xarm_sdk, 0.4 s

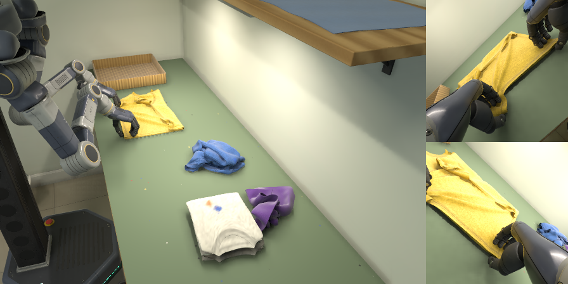R 363 51 796, 1 0 -100, 98 18 1, 28, tips 15 25 125, 21 68 125, 4 68 125, -13 69 122, -28 71 109. L 307 259 798, 1 0 -100, -100 7 -1, 26, tips 15 -26 124, 21 -67 125, 4 -67 125, -13 -68 121, -28 -69 109. Base. Camera 353 -1200 1563, 25 79 -56, 96 -29 1
right.set_servo_cartesian([363.0, 50.8, 796.3, 179.7, 0.1, 100.3])
right.set_gripper_position(247)
right.move_thumb(15.0, 25.3, 124.7)
right.move_index(21.1, 68.0, 125.3)
right.move_middle(4.3, 68.4, 125.3)
right.move_ring(-12.6, 68.7, 121.9)
right.move_little(-27.7, 70.9, 109.2)
left.set_servo_cartesian([307.5, 259.0, 798.2, -179.3, 0.2, -93.8])
left.set_gripper_position(226)
left.move_thumb(15.0, -26.2, 124.3)
left.move_index(21.1, -66.8, 125.4)
left.move_middle(4.2, -66.6, 124.9)
left.move_ring(-12.6, -67.8, 121.3)
left.move_little(-27.8, -69.5, 109.0)
base.move(0.0, 0.0, 0.0)

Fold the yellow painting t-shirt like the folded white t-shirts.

right.set_servo_cartesian([363.1, 52.0, 795.9, 179.7, 0.1, 100.3])
right.set_gripper_position(188)
right.move_thumb(15.0, 31.2, 124.7)
right.move_index(21.0, 62.9, 125.3)
right.move_middle(4.4, 63.2, 125.3)
right.move_ring(-12.6, 62.7, 121.9)
right.move_little(-27.7, 65.9, 109.2)
left.set_servo_cartesian([306.4, 258.2, 795.2, -179.9, -0.1, -93.8])
left.set_gripper_position(182)
left.move_thumb(15.0, -31.2, 124.3)
left.move_index(21.1, -62.1, 125.3)
left.move_middle(4.3, -63.0, 125.8)
left.move_ring(-12.5, -61.6, 122.0)
left.move_little(-27.8, -64.5, 109.0)
